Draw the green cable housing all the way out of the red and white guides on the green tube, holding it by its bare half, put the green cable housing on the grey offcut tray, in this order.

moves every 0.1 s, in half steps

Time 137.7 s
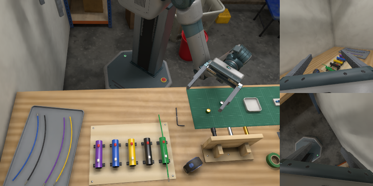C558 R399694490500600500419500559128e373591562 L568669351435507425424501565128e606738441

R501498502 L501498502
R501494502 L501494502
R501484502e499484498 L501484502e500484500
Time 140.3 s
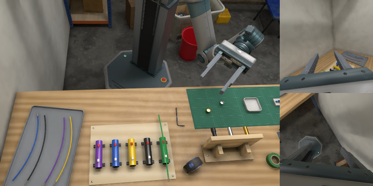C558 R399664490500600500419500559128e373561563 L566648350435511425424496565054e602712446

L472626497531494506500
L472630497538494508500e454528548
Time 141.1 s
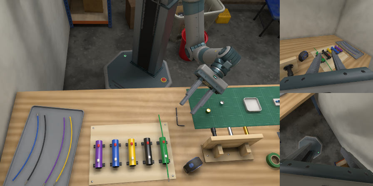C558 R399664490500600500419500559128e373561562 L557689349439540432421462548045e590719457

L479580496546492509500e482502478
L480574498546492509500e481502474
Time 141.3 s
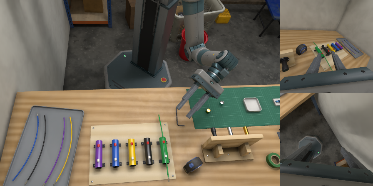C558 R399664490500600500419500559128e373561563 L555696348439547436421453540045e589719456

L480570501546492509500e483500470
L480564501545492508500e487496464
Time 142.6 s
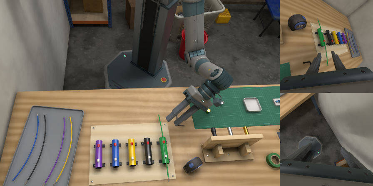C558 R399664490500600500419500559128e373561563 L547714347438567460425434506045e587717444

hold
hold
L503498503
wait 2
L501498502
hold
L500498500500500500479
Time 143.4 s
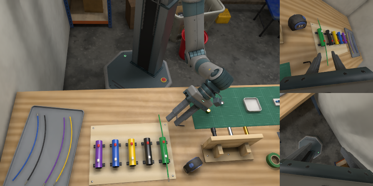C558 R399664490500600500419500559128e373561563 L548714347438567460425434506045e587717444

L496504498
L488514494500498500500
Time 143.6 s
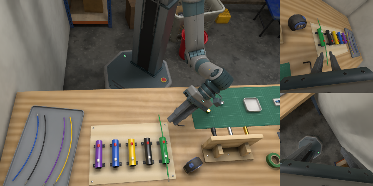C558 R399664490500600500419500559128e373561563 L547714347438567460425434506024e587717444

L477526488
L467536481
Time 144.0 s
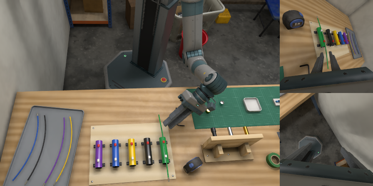C558 R399664490500600500419500559128e373561563 L542720344438568460425434505024e584718444

L472530481
L479522486
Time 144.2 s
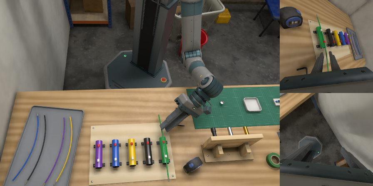C558 R399664490500600500419500559128e373561563 L540723342438568460425434504024e582718444

L488514494
hold
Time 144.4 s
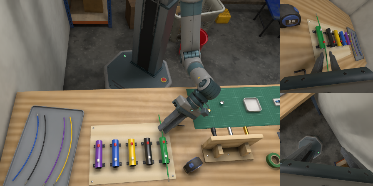C558 R399664490500600500419500559128e373561563 L538725341438568460425434504024e581718444

L500500500
hold
hold
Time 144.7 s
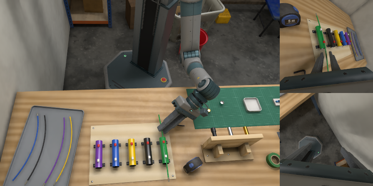C558 R399664490500600500419500559128e373561563 L538725341439568459425434504024e580718444

L501498502501500502476
hold
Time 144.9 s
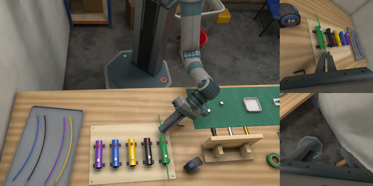C558 R399664490500600500419500559128e373561563 L538725341438567460425434504004e580718444

hold
hold
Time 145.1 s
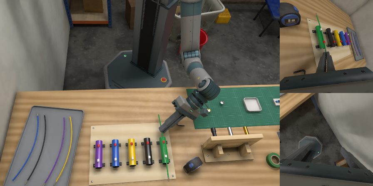C558 R399664490500600500419500559128e373561563 L538725341438567460425434504004e580718444

L501498507
L499498518e491506515
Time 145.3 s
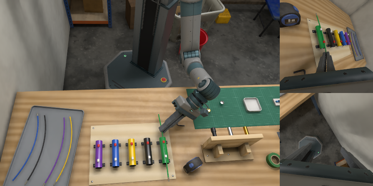C558 R399664490500600500419500559128e373561563 L538725342438567460425434504004e580718444

L499498537
L496498559
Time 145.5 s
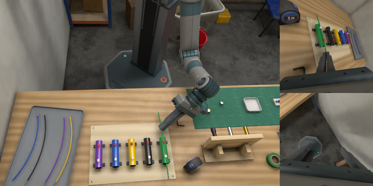C558 R399664490500600500419500559128e373561563 L538725345438567460425434504004e580719446

L496498578
L493498587
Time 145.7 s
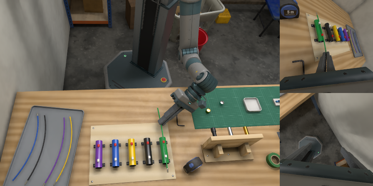C558 R399664490500600500419500559128e373561563 L537725351438568459425434504004e580720451

L493498590
L493500590e493512580
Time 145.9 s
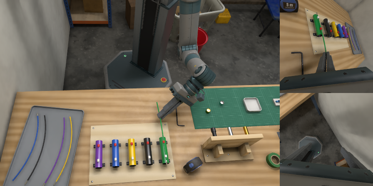C558 R399664490500600500419500559128e373561563 L536725359438567459425434504004e580721458

L493500590e491510582
L493500590e490506583
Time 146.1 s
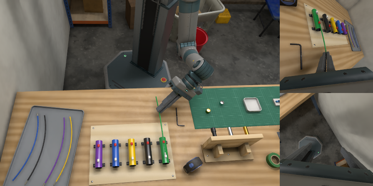C558 R399664490500600500419500559128e373561563 L536725367438567459425434504004e579722465

L493498587
L493498587
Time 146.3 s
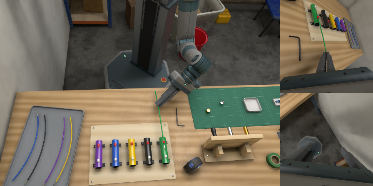C558 R399664490500600500419500559128e373561563 L535725374438567459425434504004e578723473

L495498576
L498500561
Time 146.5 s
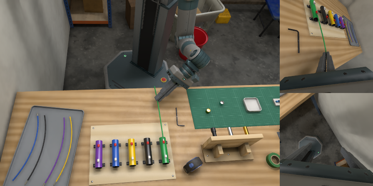C558 R399664490500600500419500559128e373561562 L534725381438567459425434504004e578722480

L499498540
hold
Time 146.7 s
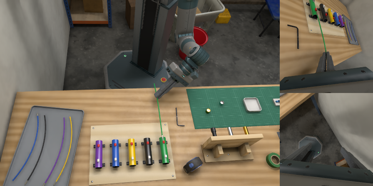C558 R398664490500600500419500559128e373561562 L534725384438567459425434504004e578722484

hold
hold
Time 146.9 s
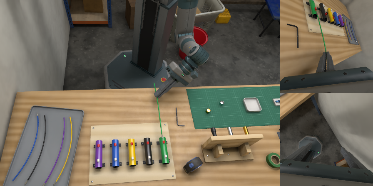C558 R398664490500600500419500559128e373561562 L534725385438567460425434504004e578722485

hold
hold
L503488500497500500500
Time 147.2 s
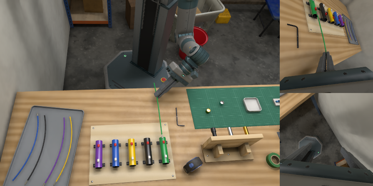C558 R398664490500600500419500559128e373561562 L534725385438567460425434504004e578722485

L499474498
L490454490494500499500
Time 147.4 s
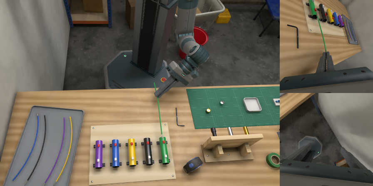C558 R398664490500600500419500559128e373561562 L534723385438567459425434504004e578722484

L476440476492500499500
L455442460489500499500e466510430
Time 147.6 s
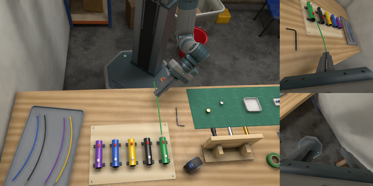C558 R399664490500600500419500559128e373561562 L532719383439567458425434506004e578722481

L432452441e448510416
L414470428493502498500e433506405
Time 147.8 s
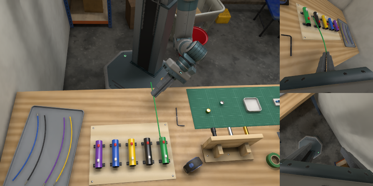C558 R399664490500600500419500559128e373561563 L527714379439566456425435508004e574724474

L404482418e428500401
L398492415498502494500e424496402
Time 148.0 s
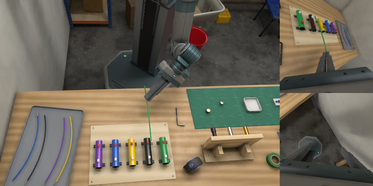C558 R398664490500600500419500559128e373561562 L519713371439566456424436509004e568724465

L395496418498502494500e423490405
R504498502 L392498420499504493500e445484403
